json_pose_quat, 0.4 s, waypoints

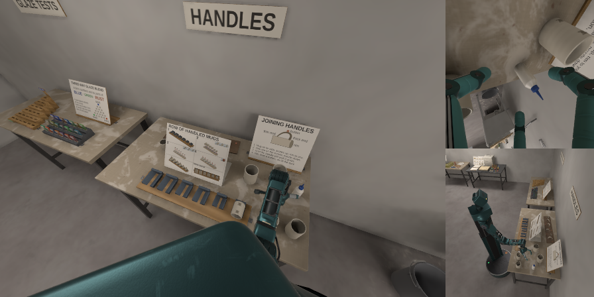R 465 308 135, 63 15 -76, 68 36 63, 99, tips 0 -58 152, 50 29 152, -50 29 152. Base. Head 70 48. Camera 57 74 884, 23 63 -74, 94 -34 0
{"arm": {"position": [0.465, 0.308, 0.135], "rotation": [0.239, 0.508, 0.790, 0.246], "gripper": 0.099, "thumb": [0.000, -0.058, 0.152], "index": [0.050, 0.029, 0.152], "middle": [-0.050, 0.029, 0.152]}, "base": [0.000, 0.000, 0.000], "head": [1.220, 0.839]}

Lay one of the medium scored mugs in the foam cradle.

{"arm": {"position": [0.457, 0.312, 0.146], "rotation": [0.255, 0.673, 0.653, 0.235], "middle": [-0.051, 0.029, 0.152]}, "head": [1.219, 0.839]}
